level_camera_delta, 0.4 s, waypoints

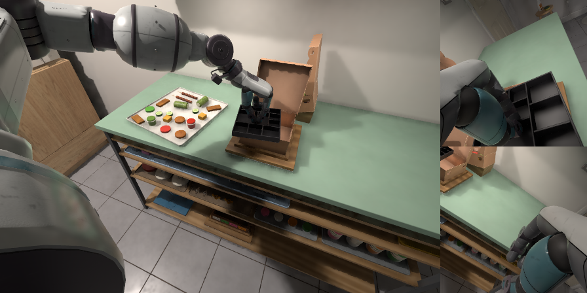R 433 247 7, 0 100 0, 37 -1 93, 22, tips 21 36 153, 30 80 154, 6 79 154. L 127 403 561, 11 99 -4, -99 12 2, 0, tips 22 -49 153, 25 -66 155, 9 -56 79. Base. Head 44 44. Camera 539, 0 69 72, 100 0 0

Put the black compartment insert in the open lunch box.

R500500500500500500500t500500500m500500500 L551504530500519499500t506484494i503517493m500500500 E500500
